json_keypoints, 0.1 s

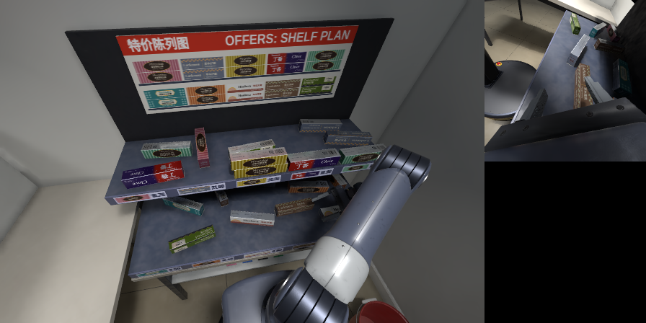R 391 -255 109, 2 85 -53, 81 30 50, 76. Base. Head -10 46. Camera 20 138 840, 69 -12 -72, -17 -99 0
{"arm": {"points": [389.2, -356.7, 172.5, 352.3, -269.0, 84.9, 430.4, -240.5, 133.4]}, "base": [0.0, 0.0, 0.000], "head": [-0.170, 0.799]}

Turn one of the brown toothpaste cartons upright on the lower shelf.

{"arm": {"points": [419.2, -349.0, 132.9, 373.4, -246.3, 69.1, 464.7, -233.5, 96.8]}}
